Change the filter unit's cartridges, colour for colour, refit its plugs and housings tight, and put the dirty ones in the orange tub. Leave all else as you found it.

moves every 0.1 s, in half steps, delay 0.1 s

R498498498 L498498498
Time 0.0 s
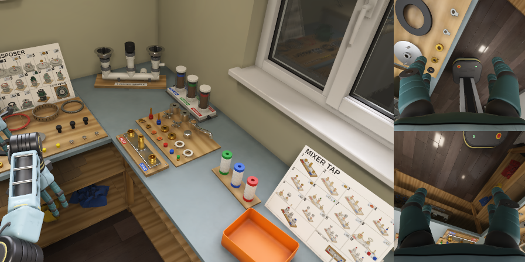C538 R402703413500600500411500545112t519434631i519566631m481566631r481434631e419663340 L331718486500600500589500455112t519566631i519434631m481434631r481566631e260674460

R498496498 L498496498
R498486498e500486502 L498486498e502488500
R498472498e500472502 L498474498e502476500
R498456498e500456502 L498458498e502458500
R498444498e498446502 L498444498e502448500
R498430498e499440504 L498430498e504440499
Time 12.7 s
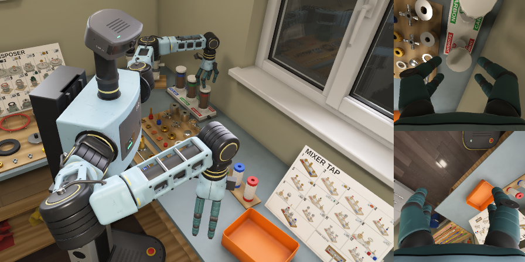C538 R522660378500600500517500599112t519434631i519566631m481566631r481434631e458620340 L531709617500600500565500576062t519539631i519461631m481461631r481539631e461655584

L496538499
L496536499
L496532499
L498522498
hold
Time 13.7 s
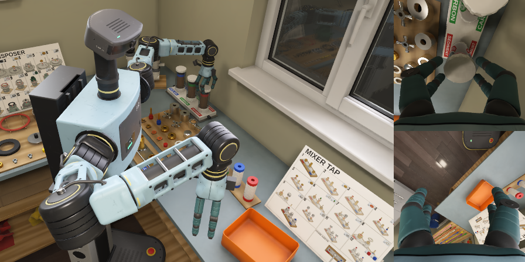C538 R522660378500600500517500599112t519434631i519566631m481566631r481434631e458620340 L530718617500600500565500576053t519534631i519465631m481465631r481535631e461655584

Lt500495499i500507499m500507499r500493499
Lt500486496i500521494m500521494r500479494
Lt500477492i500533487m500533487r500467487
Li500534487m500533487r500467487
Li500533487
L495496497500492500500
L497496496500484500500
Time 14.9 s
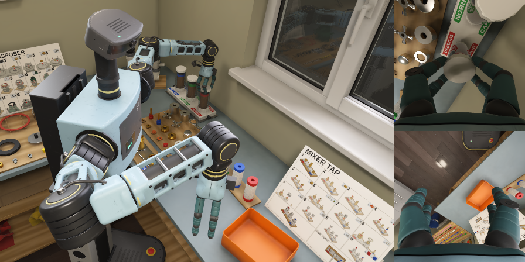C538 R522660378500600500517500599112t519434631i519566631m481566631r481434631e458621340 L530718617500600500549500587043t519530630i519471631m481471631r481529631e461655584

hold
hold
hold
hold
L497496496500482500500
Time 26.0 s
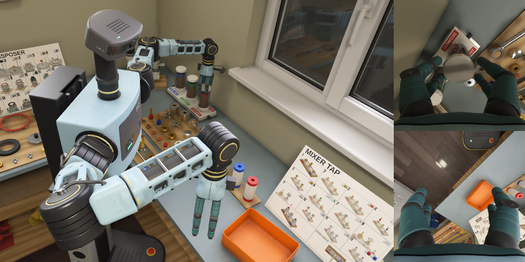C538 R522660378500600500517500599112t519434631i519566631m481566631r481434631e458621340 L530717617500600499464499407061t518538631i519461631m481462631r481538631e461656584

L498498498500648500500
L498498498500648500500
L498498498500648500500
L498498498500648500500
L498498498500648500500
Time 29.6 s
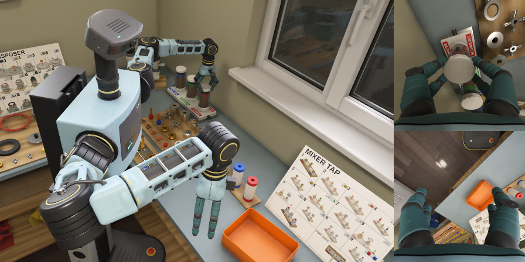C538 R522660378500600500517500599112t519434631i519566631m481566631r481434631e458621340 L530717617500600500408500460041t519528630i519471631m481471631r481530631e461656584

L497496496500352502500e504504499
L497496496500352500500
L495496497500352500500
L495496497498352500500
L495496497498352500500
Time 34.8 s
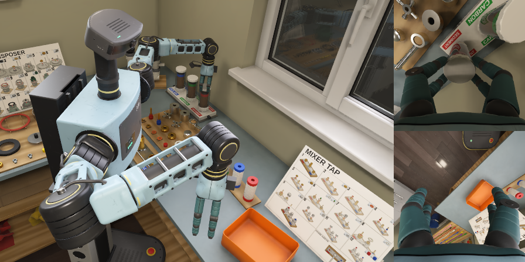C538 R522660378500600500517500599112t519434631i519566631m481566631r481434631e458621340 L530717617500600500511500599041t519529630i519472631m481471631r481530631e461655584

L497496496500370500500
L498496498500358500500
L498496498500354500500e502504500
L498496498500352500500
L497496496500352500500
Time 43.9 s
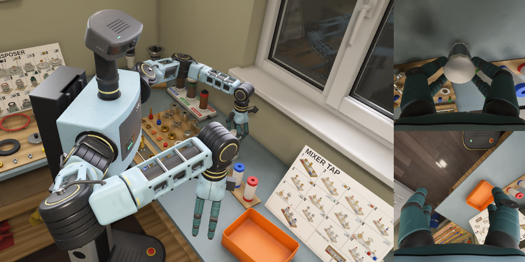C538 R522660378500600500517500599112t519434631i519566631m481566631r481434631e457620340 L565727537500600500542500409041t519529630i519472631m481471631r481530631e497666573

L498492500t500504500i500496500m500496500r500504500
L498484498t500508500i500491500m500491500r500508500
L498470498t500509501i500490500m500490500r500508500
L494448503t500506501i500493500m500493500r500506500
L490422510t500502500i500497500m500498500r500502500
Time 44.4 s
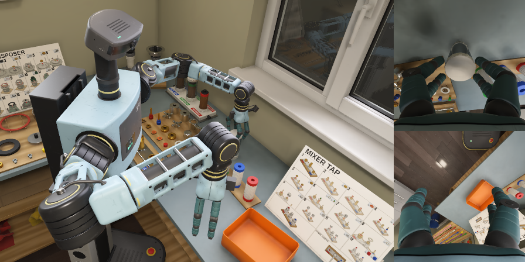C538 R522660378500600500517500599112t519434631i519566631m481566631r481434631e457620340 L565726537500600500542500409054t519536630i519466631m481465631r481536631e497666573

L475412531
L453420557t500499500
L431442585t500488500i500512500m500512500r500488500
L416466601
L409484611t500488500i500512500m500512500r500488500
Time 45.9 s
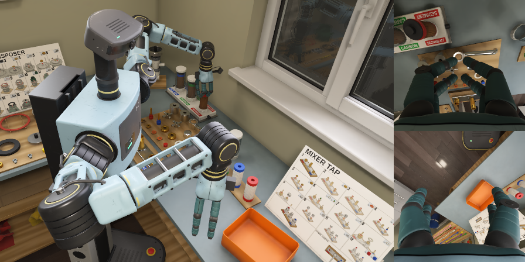C538 R522660378500600500517500599112t519434631i519566631m481566631r481434631e457620340 L525709590501600499541499409010t519514630i519488629m481488629r481511629e452632581

L510510628t500503501
L518520605
L514530569
L508530535
L502520514
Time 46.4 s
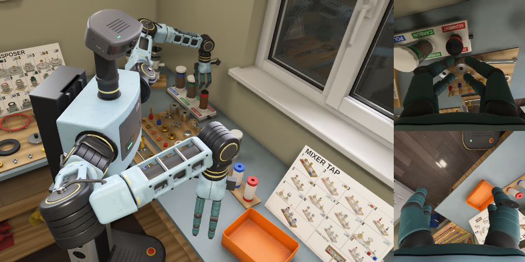C538 R523660378500600500517500599112t519434631i519566631m481566631r481434631e458620340 L525711613500600498542499409017t519517631i519484631m481484631r481516631e458637583

hold
hold
hold
hold
L500510500
L502520502502500500500
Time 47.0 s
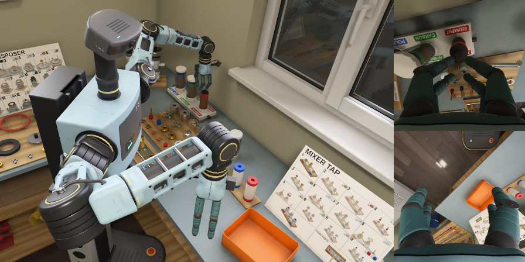C538 R522660378500600500517500599112t519434631i519566631m481566631r481434631e457620340 L526714615500600499542499409017t519517631i519484631m481484631r481516631e459638583

L502528502
L500528500
L498526500
L498522498t500496500i500504500m500504500r500496500
hold
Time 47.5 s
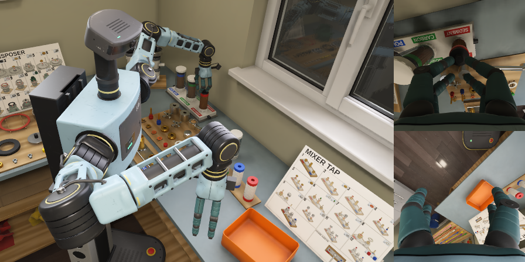C538 R522660378500600500517500599112t519434631i519566631m481566631r481434631e457620340 L527719615500600500542500409017t519517631i519484631m481484631r481516631e461639583

L498508498t500496500m500504500r500496500
Lt500501500i500499500m500504500r500496500
Lm500504500r500496500
Lm500504500r500496500
Lm500504500r500496500
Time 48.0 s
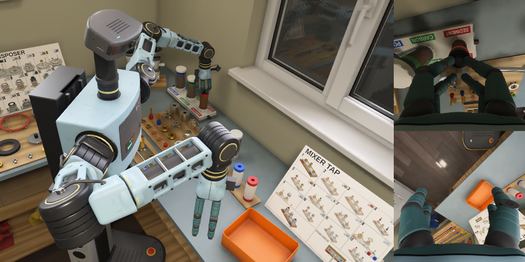C538 R522660378500600500517500599112t519434631i519566631m481566631r481434631e457620340 L526721615500600500542500409014t519515631i519485631m481489631r481511631e462640583

Lm500504500r500496500
Lm500504500r500496500
Lt500497499i500506498m500505498r500495498
Lt500488495i500519492m500517490r500483490
L498498498t500480490i500530484m500528481r500472481
L498494498t500479490i500531482m500530479r500470479
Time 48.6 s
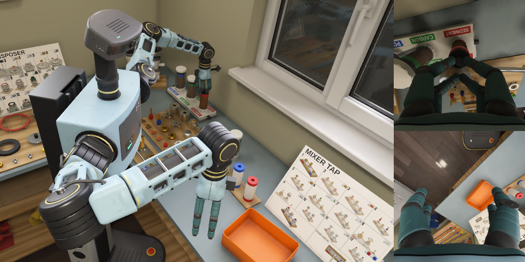C538 R522660378500600500517500599112t519434631i519566631m481566631r481434631e457620340 L526721615500600500542500409011t519514630i519487630m481494630r481505630e462640583

L498488498
L498480498t500482492i500527485m500526483r500474483
L498472498t500481491i500529483m500527481r500472481
L497466496t500480490i500531482m500529480r500471480
L497466496i500531481r500471479
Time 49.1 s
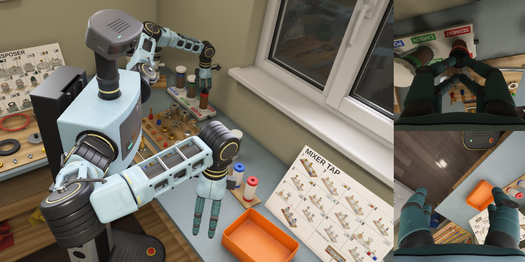C538 R523660378500600500517500599112t519434631i519566631m481566631r481434631e457620340 L527720615500600500542500409010t519513630i519487630m481495630r481505630e461639583

L497476496t499483492i500528485m500526483r500474483
Lt499489496i500519491m500518490r500482490
L498496500t500492497i500514494m500512493r500487493
hold
Li500514494
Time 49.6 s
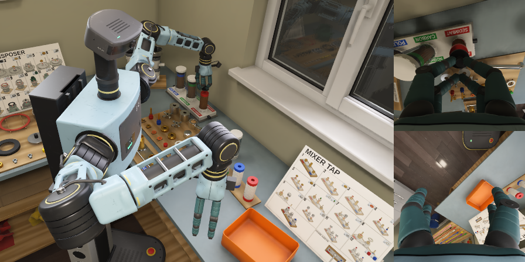C538 R522660378500600500517500599112t519434631i519566631m481566631r481434631e457620340 L527716615500600500542500409010t518513630i519487630m481494630r481505630e460638583

hold
L498496498
L498484498
L497466496
L493440483
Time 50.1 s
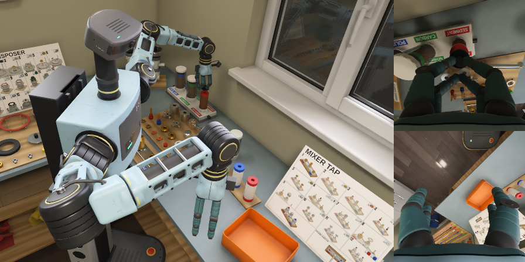C538 R522660378500600500517500599112t519434631i519566631m481566631r481434631e457620340 L526715615500600500542500409010t519513630i519487630m481494630r481505630e460638583

L488422464500504500500
L478428431500508500500e452474490
L471448399500514500500t500489496i500518492m500517492r500484491e443470485
L477470374500516500500t500487495i500521490m500520489r500481489
L487486362498518500500t500485493i500524487m500523486r500478486
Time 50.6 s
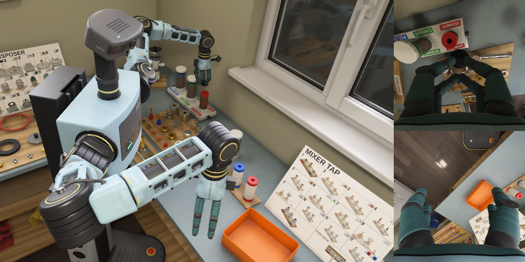C538 R522660378500600500517500599112t519434631i519566631m481566631r481434631e457620340 L524703607500600501538501408010t519513630i519487630m481494630r481505630e453634581

L509496359498518502500t500483492i500527485m500525484r500475484
L527500360498520502500t500481490i500530482m500528481r500472481
L541502361498520500500t500480490i500531481m500529480r500471480
L550500364498520500500
L552500363498518500500
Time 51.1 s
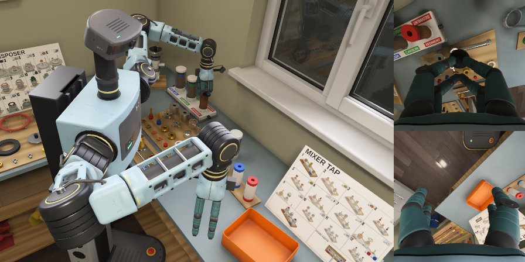C538 R522660378500600500517500599112t519434631i519566631m481566631r481434631e458620340 L527702578500600501525501403009t519512630i519487630m481495630r481505630e451631581

L554500365498518500500
L554500365498518498500t500483492i500528484m500526483r500474483
L554500365498518498500t500482491i500530482m500528481r500473481
L554498365498518498500t500481491i500531481m500529480r500471480
L552498365498520498500
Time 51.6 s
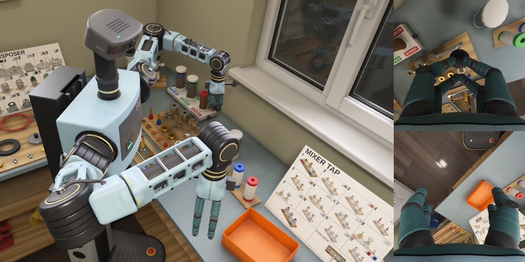C538 R522660378500600500517500599112t519434631i519566631m481566631r481434631e457620340 L538702551500600501513501401009t519512630i519487630m481495630r481505630e467640583

L553498367498518498500t500486494i500524487m500522486r500478486
L553500367498518498500t500489495i500521490m500519489r500481489e628596452
L555500367500518500500t500491497i500517492m500516492r500484492
L554498365500520500500t500493497i500514493m500513493r500487493
L554498365500520498500
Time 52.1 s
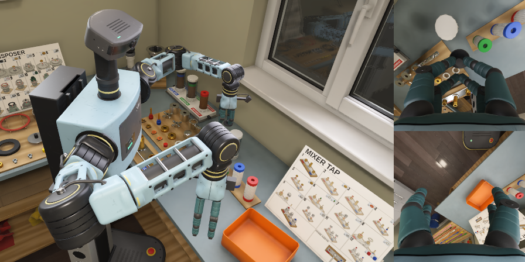C538 R522660378500600500517500599112t519434631i519566631m481566631r481434631e457620340 L548702528500600500502500400010t519513630i519487630m481495630r481505630e491659577

L554498365500520498500t500490496i500518492m500516491r500484491e610538404
L552498365500518498500t500487495i500521490m500520489r500480489e601514402
L552498365500518498500t500485493i500523488m500523486r500477486e593490401
L553500367500518498500t500483492i500526485m500525484r500475483e584484397
L553504369500518498500t500481491i500529483m500528481r500472481e574492388
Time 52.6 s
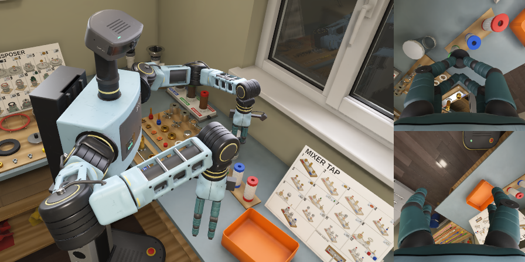C538 R522660378500600500517500599112t519434631i519566631m481566631r481434631e457620340 L559702502499600501489501401010t519513630i519488630m481495630r481505630e513667559

L552520374498518498500t500480490i500530481m500529479r500471479e562502386
L547542382498516498500e547510393
L537570407498514498500
L527588433500510498500
L516584463
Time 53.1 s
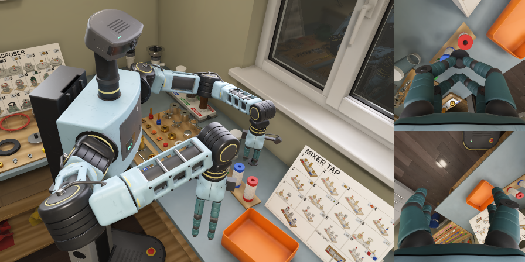C538 R522660378500600500517500599112t519434631i519566631m481566631r481434631e457620340 L569707477499600501477501403009t519513630i519488630m481495630r481505630e525667538

L507570483497504496500
L501544496
hold
L498508502t500486494i500523488m500522487r500478486
Lt500492498i500515494m500514493r500486493
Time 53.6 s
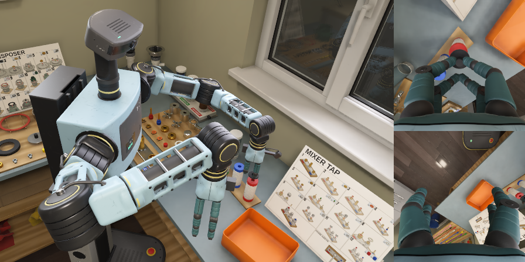C538 R522660378500600500517500599112t519434631i519566631m481566631r481434631e457620340 L572720472500600500474500403009t519513630i519488630m481495630r481505630e526671533

L498502502500500500500i500514494m500513493r500487493
L498500502t500492497m500513493
Li500514494
L498500502
L501506504
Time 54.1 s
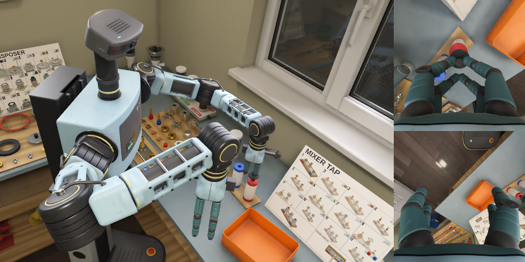C538 R522660378500600500517500599112t519434631i519566631m481566631r481434631e457620340 L572720472500600500474500403010t519513630i519487630m481494630r481505630e525672533

L503512506
L503520506
L501524504
L500526502
L498524502
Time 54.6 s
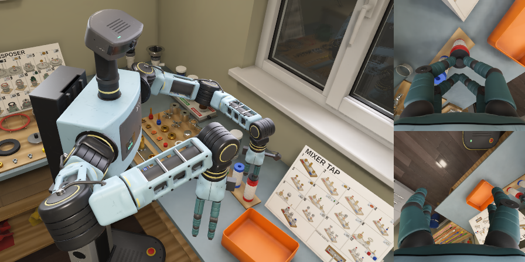C538 R522660378500600500517500599112t519434631i519566631m481566631r481434631e457620340 L572723473500600500474500403010t519513630i519487630m481494630r481505630e525672533

L498524502
L498526502t500490496i500516493m500515492r500485492
L498532502t500488495i500519491m500518490r500482490
L498534502t500486494i500522489m500521487r500479487
L498530502t500484493i500525487m500524485r500476485
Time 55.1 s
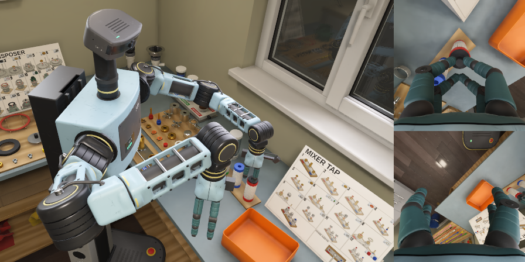C538 R522660378500600500517500599112t519434631i519566631m481566631r481434631e457620340 L572727472501600500474500403009t519513630i519488630m481494630r481505630e525674533

Lt500482492i500527485m500527483r500473482
Lt500480490i500530482m500529479r500471479
hold
Li500530483m500529480
Lt500481491
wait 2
L499514504
L499504504t500486494i500523489m500522486r500477486
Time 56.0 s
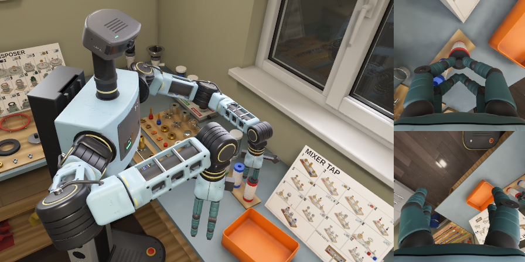C538 R522660378500600500517500599112t519434631i519566631m481566631r481434631e458620340 L572727472502600500474500403009t519512629i519487629m481495630r481505630e524674533

L499500504t500495498i500508497m500508496r500492496
Lt500501500i500499500m500499500r500501500
L496498503t500503500i500497500m500497500r500503500
L496494503t500505500i500495500m500495500r500505500
L496480503t500516501i500484501m500481500r500519500
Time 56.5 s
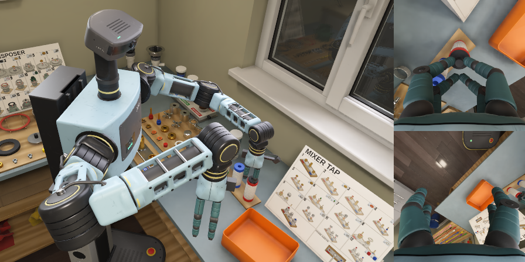C538 R522660378500600500517500599112t519434631i519566631m481566631r481434631e457620340 L573727472501600500474500403014t519515629i519485629m481492630r481507630e525674532

L497460505t500518502i500483502m500481501r500519501
L492430514t500510502i500491502e506470513
L485410529t500501501r500508500e503462530
L472414562i500501500m500496500r500504500
L457436594
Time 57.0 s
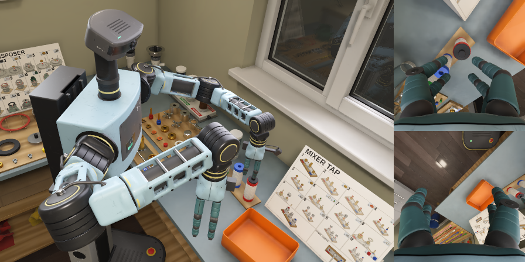C538 R522660378500600500517500599112t519434631i519566631m481566631r481434631e457620340 L571716475501600500474500403042t519529631i519471631m481474631r481526631e525671535

L446464623
L440482638
L437494643
L437498643
L437500641
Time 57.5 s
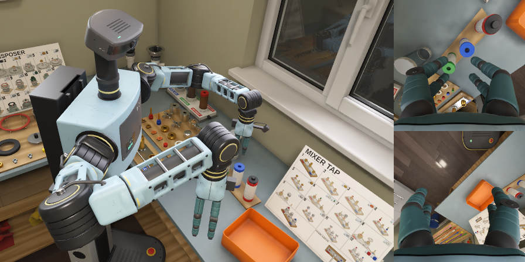C538 R522660378500600500517500599112t519434631i519566631m481566631r481434631e457620340 L562710498501600500474500403040t519528631i519472631m481472631r481528631e516668555

L437500641
L435500641
L435500643
L435500643
L435498643
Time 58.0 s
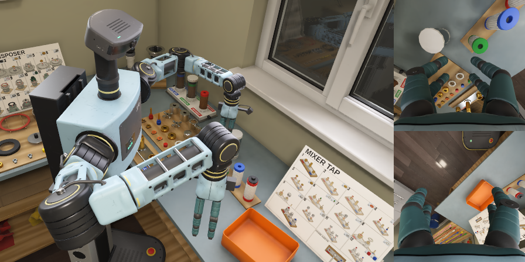C538 R522660378500600500517500599112t519434631i519566631m481566631r481434631e457620340 L550710526501600500474500403040t519528631i519472631m481472631r481528631e495660576

L437498641
L436498639e382424524
L436498639e385434513
L436498639e395438502
L436498639e404450496
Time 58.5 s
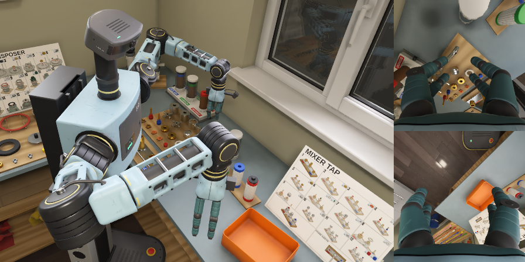C538 R522660378500600500517500599112t519434631i519566631m481566631r481434631e457620340 L538710554500600500474500403040t519528631i519472631m481472631r481528631e470645584

L437498641e417456490
L439498640
L441500640
L451498642
L466498646
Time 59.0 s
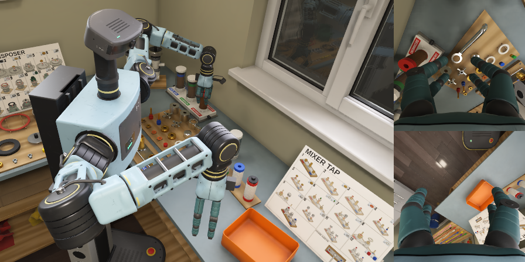C538 R522660378500600500517500599112t519434631i519566631m481566631r481434631e457620340 L526710581500600499474500403040t519528631i519472631m481472631r481528631e453636582

L494498647
L518502643
L536514630
L539530613
L531542578
